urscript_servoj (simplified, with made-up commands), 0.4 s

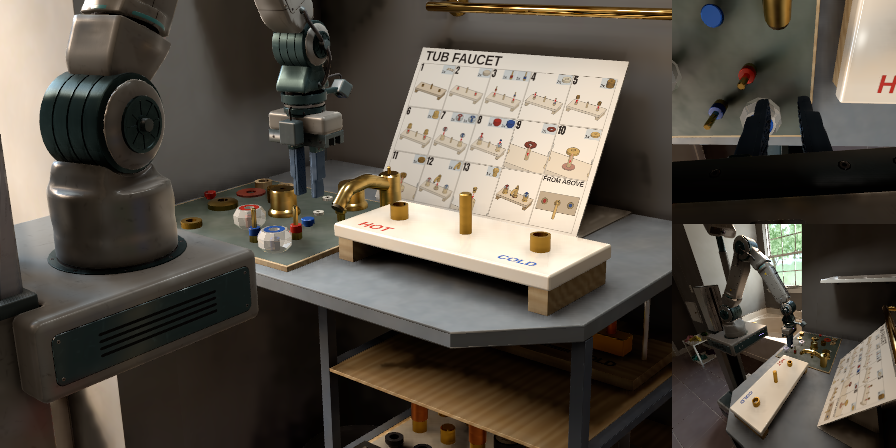R joints -13 27 -3 123 2 30 3, 466 77 103, 0 0 -100, 10 -99 0, 24. Torso joints 567. Base. Camera -557 -961 496, 69 66 -30, 68 -73 -4
servoj([-0.2301, 0.4638, -0.0482, 2.1525, 0.0371, 0.5233, 0.0509])
rq_move(199)
set_torso([0.567])
set_base([0.000, 0.000, 0.0000])

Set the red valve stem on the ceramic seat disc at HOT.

servoj([-0.3160, 0.5181, -0.0406, 2.0922, 0.0349, 0.5281, 0.1324])
